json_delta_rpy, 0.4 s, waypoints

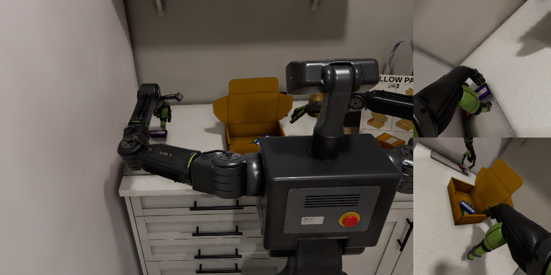R 480 -99 1031, 14 21 -97, 57 78 25, 96, tips 15 -12 123, 21 106 124, 4 106 125, -13 107 122, -28 104 102. L 599 453 998, -1 0 -100, -99 10 1, 52, tips 15 -14 124, 24 -80 125, 6 -80 125, -10 -40 66, -22 -39 60. Base. Camera -603 257 1744, 82 2 -56, 0 -100 -4

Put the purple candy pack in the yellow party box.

{"right": {"rotation": {"roll": 0.1, "pitch": 0.1, "yaw": -0.2}, "thumb": {"thumb_x": 0.3, "thumb_y": 0.2, "thumb_z": -0.2}, "index": {"index_x": -0.1, "index_y": -0.8, "index_z": 0.4}, "middle": {"middle_x": 0.3, "middle_y": 0.6, "middle_z": -0.3}, "ring": {"ring_x": -0.1, "ring_y": 0.2, "ring_z": -0.1}, "little": {"little_x": 0.4, "little_y": 0.6, "little_z": -0.6}}, "left": {"position": {"x": 32.2, "y": 43.9, "z": -6.0}, "rotation": {"roll": 0.3, "pitch": -0.2, "yaw": 4.5}, "thumb": {"thumb_x": 0.1, "thumb_y": 0.6, "thumb_z": 0.0}, "index": {"index_x": 0.0, "index_y": -0.2, "index_z": 0.0}, "middle": {"middle_x": 0.0, "middle_y": -0.2, "middle_z": 0.0}, "ring": {"ring_x": -0.2, "ring_y": -0.2, "ring_z": -0.7}, "little": {"little_x": 0.2, "little_y": 0.0, "little_z": 0.1}}, "base": {"forward": -0.3, "left": -0.1, "turn_left": 0.0}}
